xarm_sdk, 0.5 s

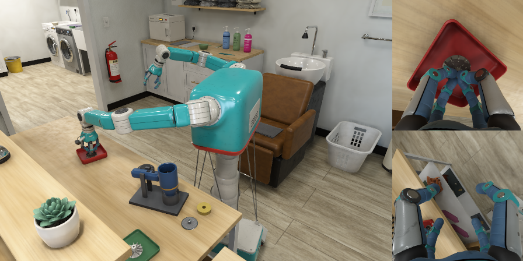R 575 -188 264, 45 7 -89, -88 21 -42, 77, tips 0 -45 123, 46 0 123, 0 46 123, -45 0 123. L 652 305 38, 13 0 -99, 60 79 8, 3, tips 0 7 121, 10 0 122, 0 -9 121, -8 0 121. Base. Camera -365 1181 819, 37 -80 -48, -91 -41 -1
right.set_servo_cartesian([575.3, -188.2, 263.5, -154.6, 9.2, -99.4])
right.set_gripper_position(522)
right.move_thumb(0.0, -45.2, 123.3)
right.move_index(46.0, 0.0, 123.4)
right.move_middle(0.0, 45.6, 123.2)
right.move_ring(-45.4, 0.0, 123.2)
left.set_servo_cartesian([651.7, 304.7, 37.7, 175.6, 6.0, 142.3])
left.set_gripper_position(18)
left.move_thumb(0.0, 7.2, 120.5)
left.move_index(10.0, 0.0, 121.6)
left.move_middle(0.0, -8.9, 121.1)
left.move_ring(-8.1, 0.0, 121.3)
base.move(0.0, 0.0, 0.0)

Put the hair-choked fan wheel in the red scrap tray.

right.set_servo_cartesian([575.9, -187.8, 263.5, -154.7, 9.2, -99.4])
right.move_thumb(0.0, -45.1, 122.6)
right.move_index(46.6, 0.0, 123.6)
right.move_middle(0.0, 46.1, 122.8)
right.move_ring(-46.0, 0.0, 122.7)
left.set_servo_cartesian([651.3, 305.4, 33.2, 175.5, 5.9, 142.3])
left.set_gripper_position(194)
left.move_thumb(0.0, 20.5, 123.2)
left.move_index(22.1, 0.0, 123.5)
left.move_middle(0.0, -22.4, 123.9)
left.move_ring(-22.0, 0.0, 123.5)
